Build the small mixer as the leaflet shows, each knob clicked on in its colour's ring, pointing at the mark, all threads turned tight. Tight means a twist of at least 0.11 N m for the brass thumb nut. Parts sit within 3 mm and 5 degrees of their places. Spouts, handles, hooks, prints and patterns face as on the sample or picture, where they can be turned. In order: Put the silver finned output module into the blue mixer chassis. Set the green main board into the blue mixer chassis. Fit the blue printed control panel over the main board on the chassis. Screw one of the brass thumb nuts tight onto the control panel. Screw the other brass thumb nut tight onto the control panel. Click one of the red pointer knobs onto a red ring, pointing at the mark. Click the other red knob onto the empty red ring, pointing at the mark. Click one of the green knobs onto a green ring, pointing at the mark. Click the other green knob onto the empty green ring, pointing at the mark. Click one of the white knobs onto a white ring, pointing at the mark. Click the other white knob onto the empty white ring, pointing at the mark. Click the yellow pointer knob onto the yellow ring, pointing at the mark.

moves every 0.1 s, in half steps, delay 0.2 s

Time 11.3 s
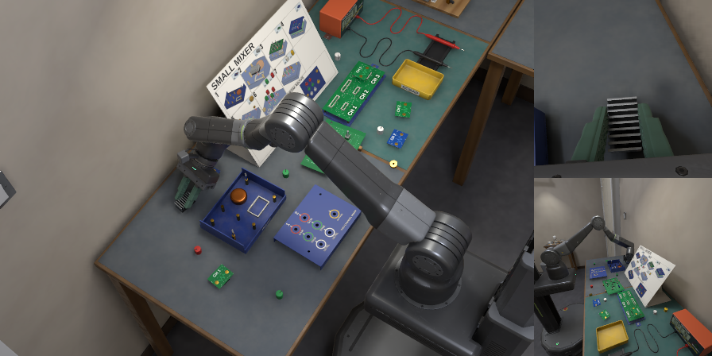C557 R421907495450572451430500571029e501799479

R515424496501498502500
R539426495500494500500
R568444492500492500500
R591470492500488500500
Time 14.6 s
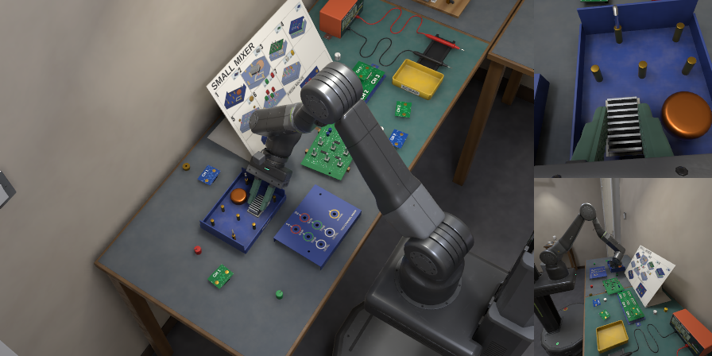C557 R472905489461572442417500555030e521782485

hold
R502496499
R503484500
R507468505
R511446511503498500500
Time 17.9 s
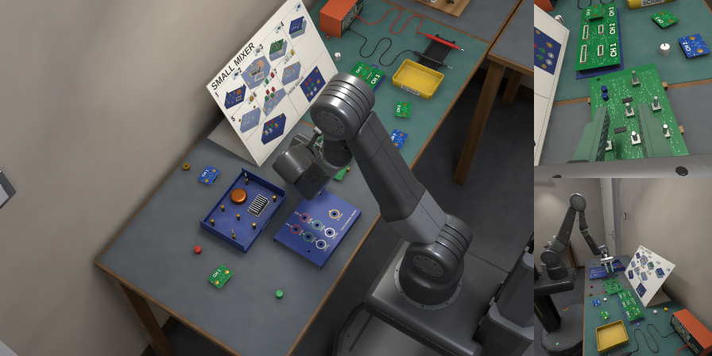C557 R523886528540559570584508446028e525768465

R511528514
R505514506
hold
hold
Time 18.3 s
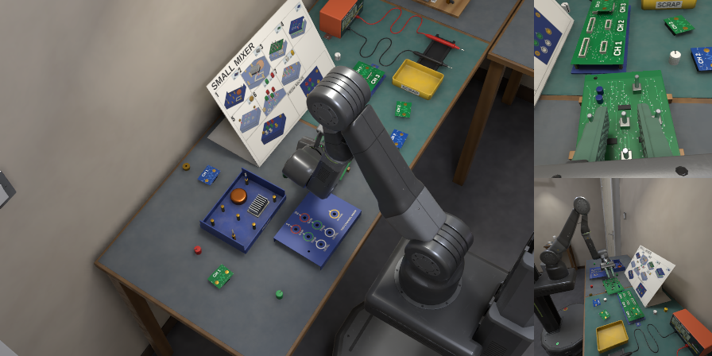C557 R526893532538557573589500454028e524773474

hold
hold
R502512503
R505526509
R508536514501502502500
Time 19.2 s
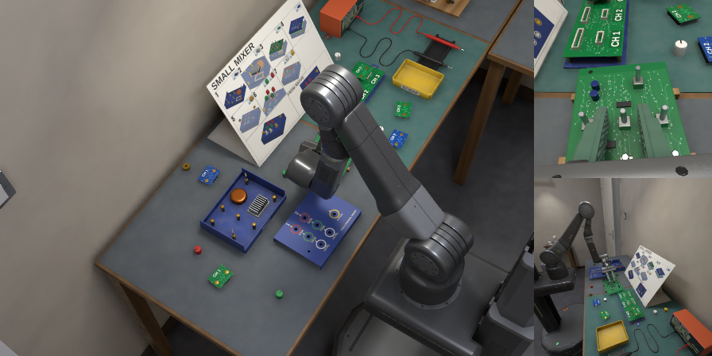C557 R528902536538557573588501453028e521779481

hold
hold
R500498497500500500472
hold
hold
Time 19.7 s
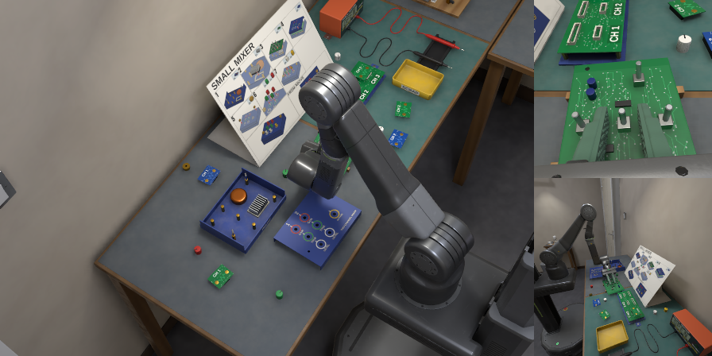C557 R528905537538557573588501453028e520782485

hold
hold
hold
hold
hold
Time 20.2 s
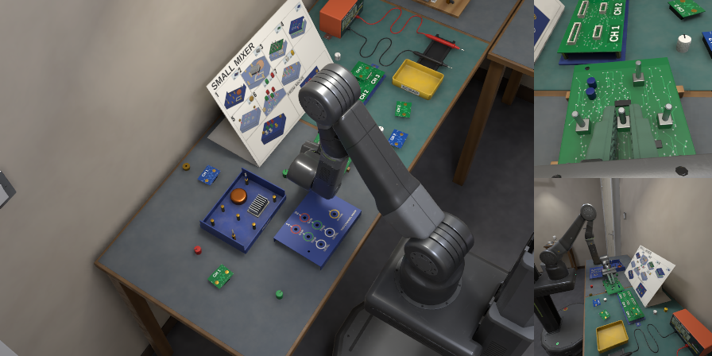C557 R528904537538557573588500453012e520782484

R502486499
R502468499
R499442496
R491422489
R474426470500502500500
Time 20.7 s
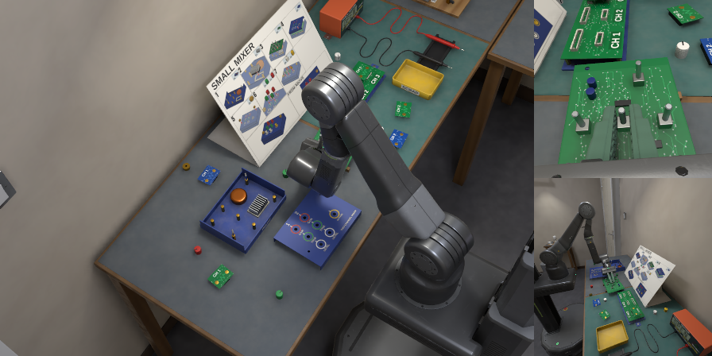C557 R528900537538557573588500453012e522780483

R455444452
R437468435502504499500
R428488424502506499500
R424496420500506500500
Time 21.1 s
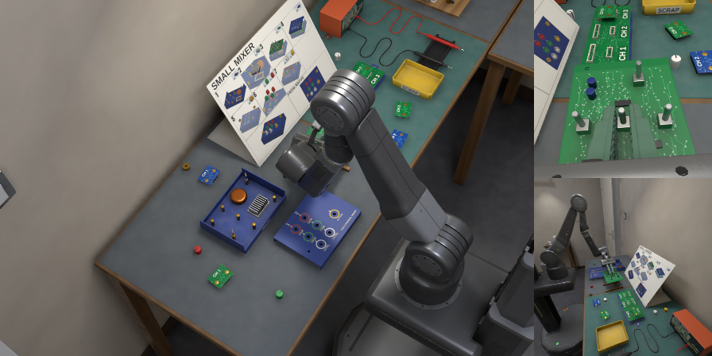C557 R521886529539558572588501452012e525769468

R424498420500504500500
R425500421500504500500
R425500421500506500500
R424498422
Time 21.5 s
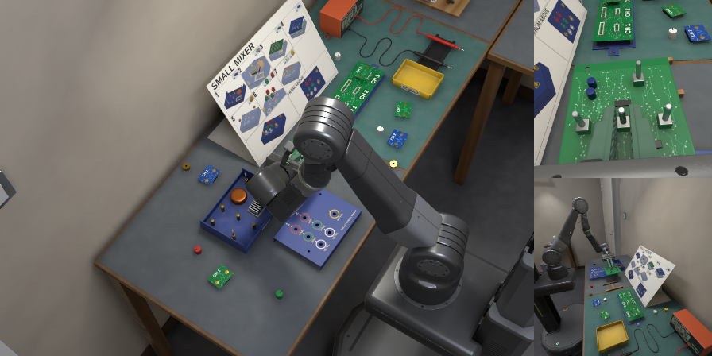C557 R504885512542557571586500449012e516770453

R427498423500504500500
R433500431500504500500
R442504439500504500500
R461510460
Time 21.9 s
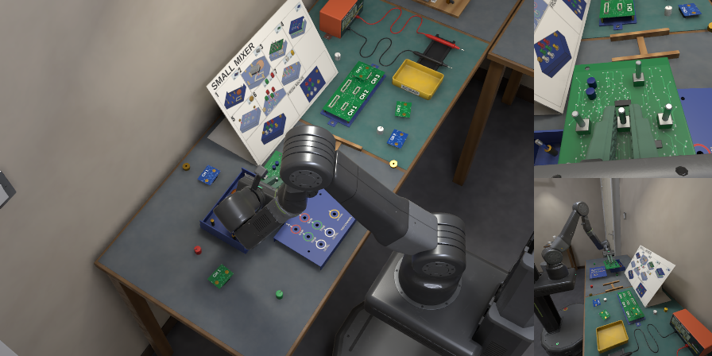C557 R487885495544557569584500446012e508775440

R482512481
R496508495
R502502499
hold
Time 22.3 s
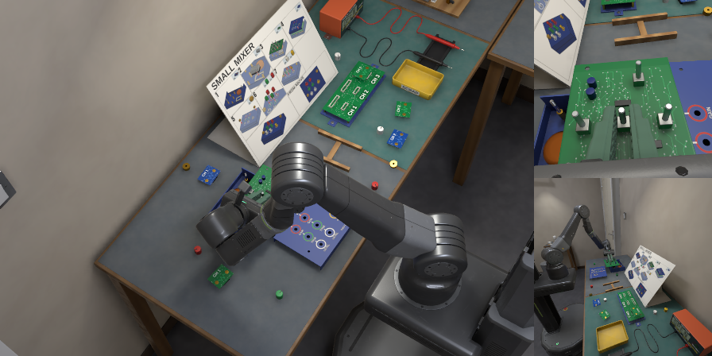C557 R479888487545557569583500445012e502779433

hold
R491500502501502502500
R477500503
R460502504500500500500
R448504502
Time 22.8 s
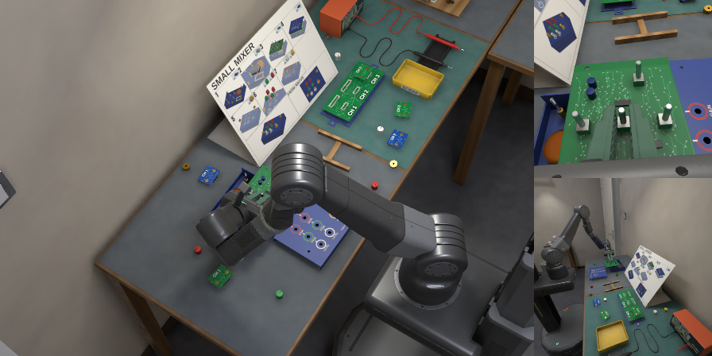C557 R478888487545557569583501444012e502780433

R448506502
R458506502
R476512501
R491516502
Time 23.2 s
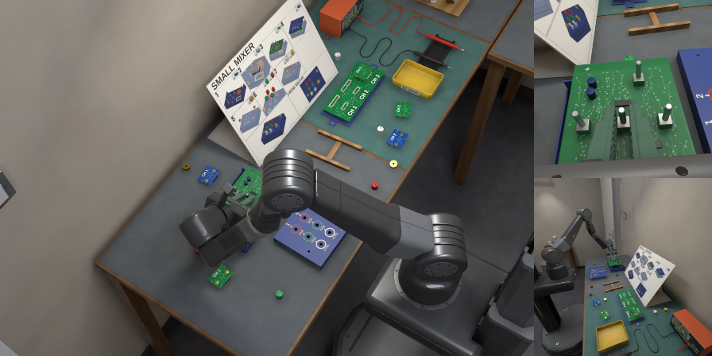C557 R468889487546557568583500444012e497785434

R498516501
R501510502
R503504500
hold
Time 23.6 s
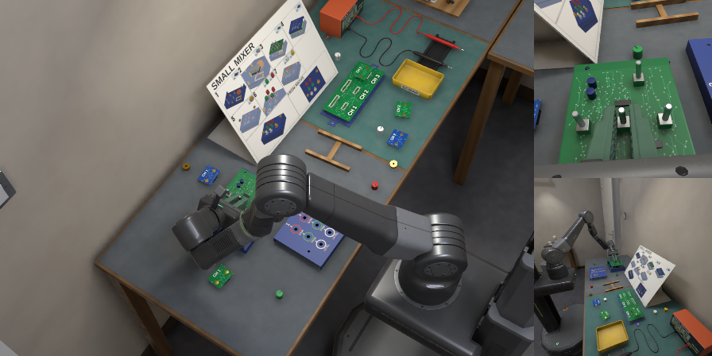C557 R464893488545557569583501444012e494789434

hold
R503508500
R503516500
R502522499
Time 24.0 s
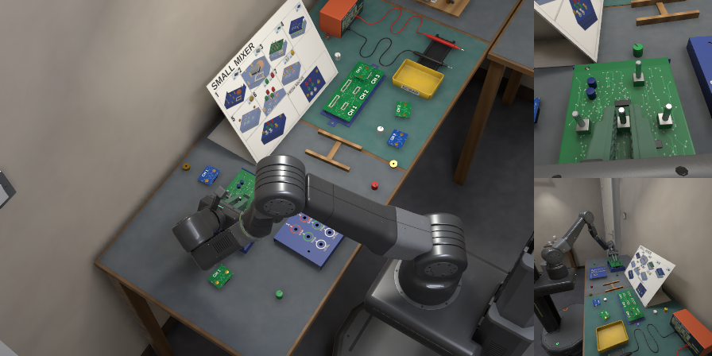C557 R464893488545557569583501444012e493790434

R502524499
R503520500
R503514500500500500513
hold
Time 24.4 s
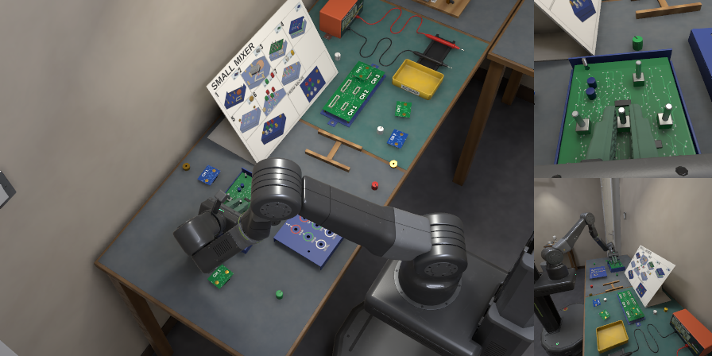C557 R464898488545557569583501444012e491793434

hold
hold
hold
hold
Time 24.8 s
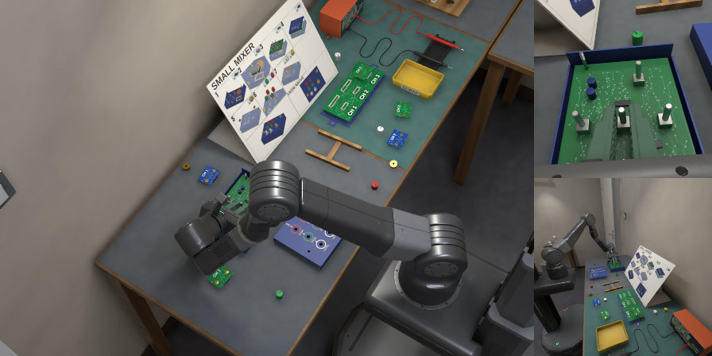C557 R464900488545557569583500445020e490794434

R502492499
R498462494
R496432488
R498432471494494492500
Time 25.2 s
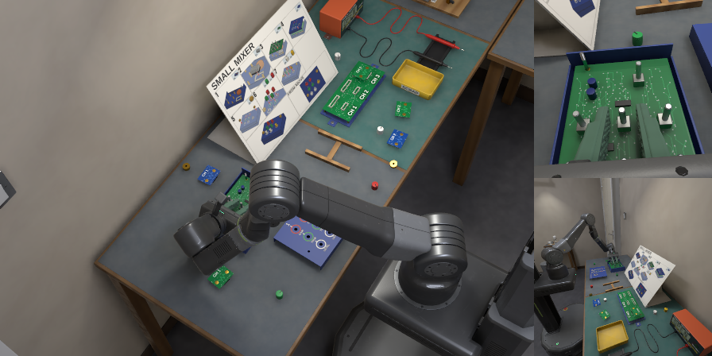C557 R464899487546557569583500444025e490794434

R504452456488488484500
R519474452481480476500
R533492451474474467500
R546502446467466458500
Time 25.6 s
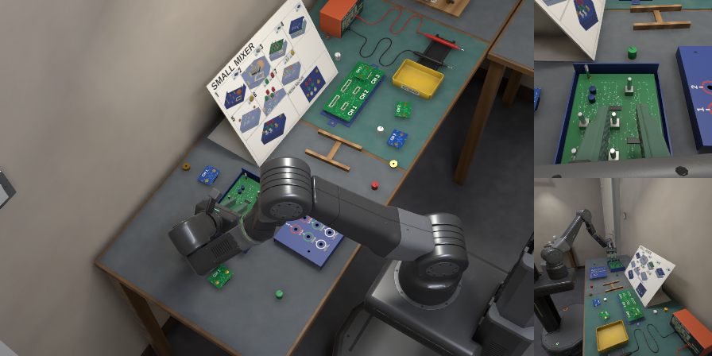C557 R464887480545558568586490451025e496786430

R556508438462458451500
R562508433459454448500
R561508432458454447500
R559510436459454448500
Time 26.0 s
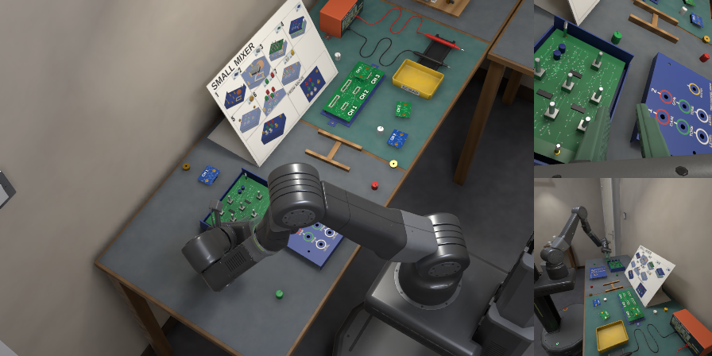C557 R474888467546559566586452483025e501781423

R557512443463456453500
R553512454468462459500
R548516467473466465500
R548526483478472472500
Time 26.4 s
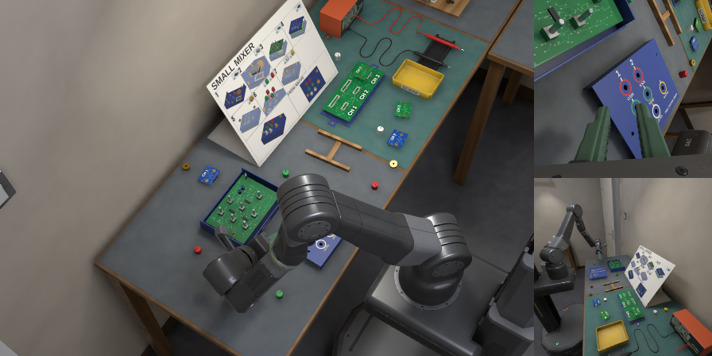C557 R486890454546561565560425528025e506777414

R545534495483478478500
R532530505490488487500
R518522514496496495500
R509512511
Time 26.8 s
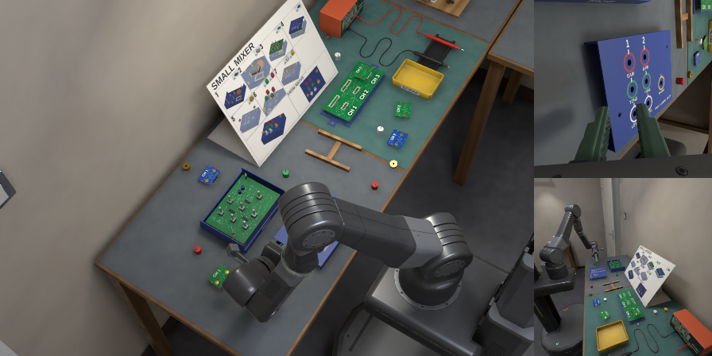C557 R496896450545561565537421549025e507777409

hold
hold
R505508503
R508516507498502501500
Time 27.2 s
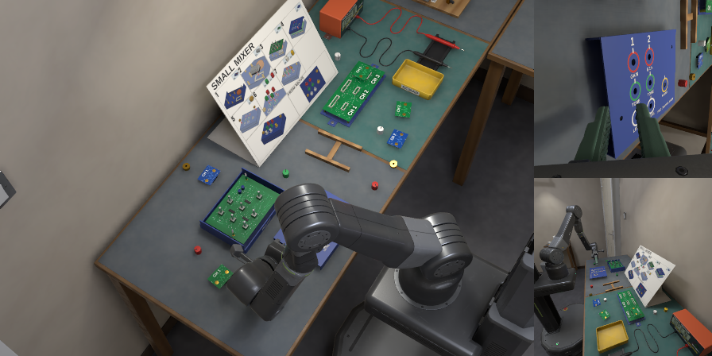C557 R497899452545561565536421550025e506778409

R510524510
R513528513
R515522516
R515514519
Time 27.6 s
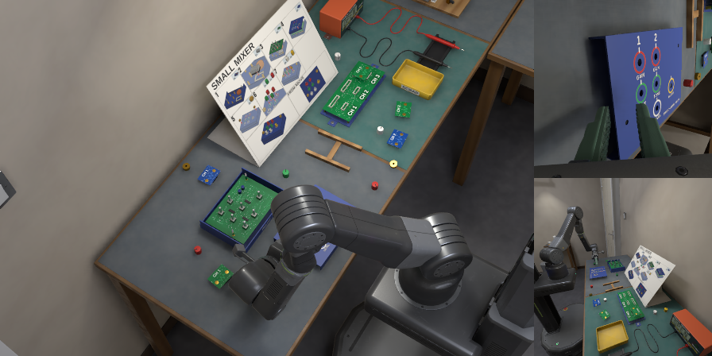C557 R499903454546562564537421550025e504780410

R514508517
R514504514
R509492511505500496500
R505478506511500491500
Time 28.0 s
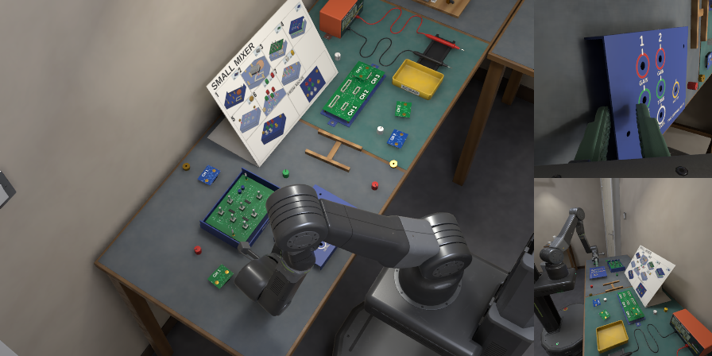C557 R502906457546562564537421550025e501783412

R504466505517500486500
R507460505522500486500
R508458507525500483500
R509458508525500483500
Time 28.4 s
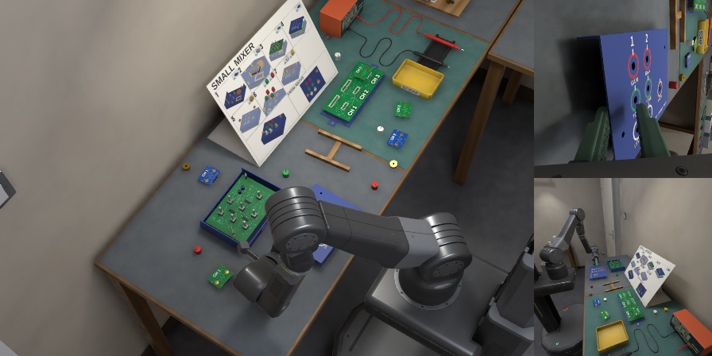C557 R502901459550552569530414542025e500784411

R506464508519500485500
R505472506514500489500
hold
R503496500
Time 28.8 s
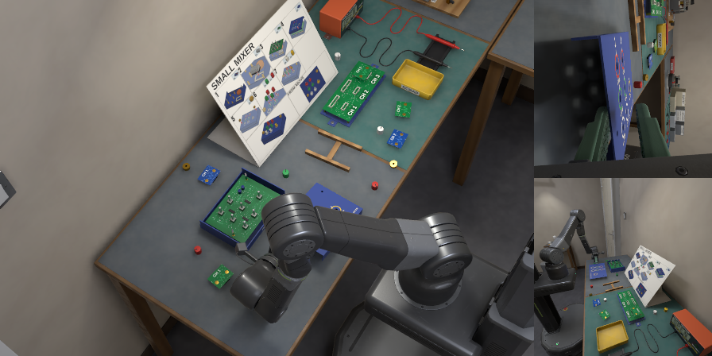C557 R504893460555534576520406528025e499786409

hold
R503498500502500499475
hold
hold
hold
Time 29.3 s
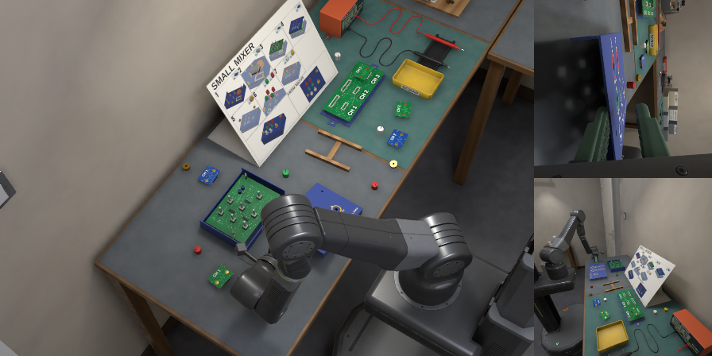C557 R504892460556531577518405525025e498787409

hold
hold
hold
hold
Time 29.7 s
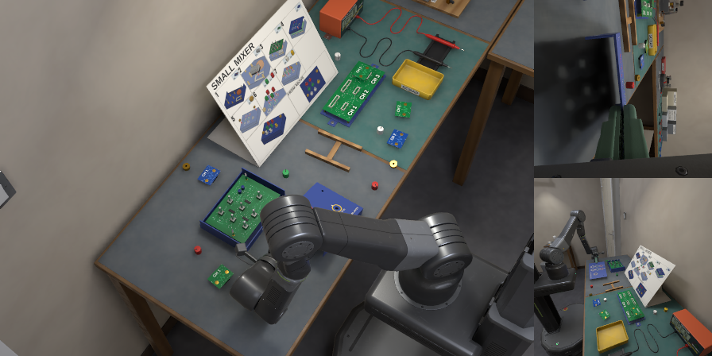C557 R504892460556531577518405525002e498787409

hold
hold
R504500502
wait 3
R501484502
R501466502
R500438503
R492418503
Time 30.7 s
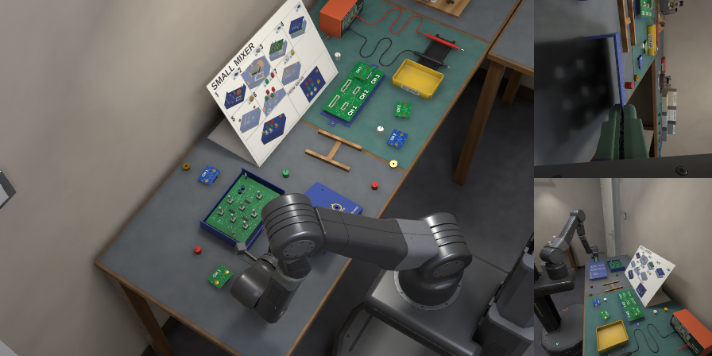C557 R504890460556531577518405525002e499786409

R469422506
R442442510506498498500
R414472517508498497500
R398494522506498495500
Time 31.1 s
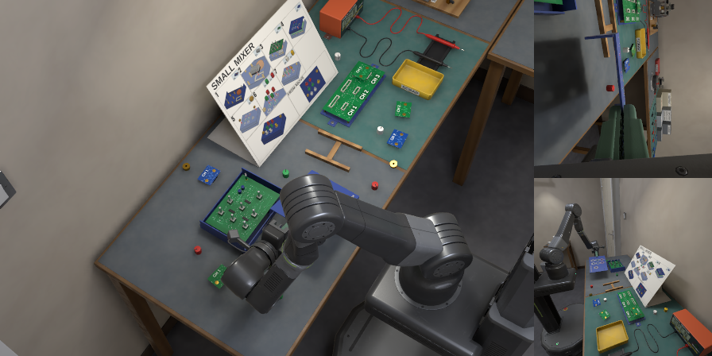C557 R499874461556532577519405526002e508776413

R392504524508498494500
R392508521508496494500
R392508521508496497500
R398510522508498497500
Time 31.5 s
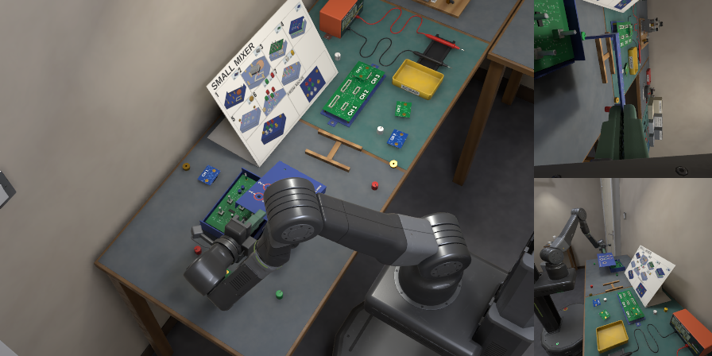C557 R476873466556526579515403521002e500783416

R417522517505498496500
R439532513505498496500
R468534508
R492532503
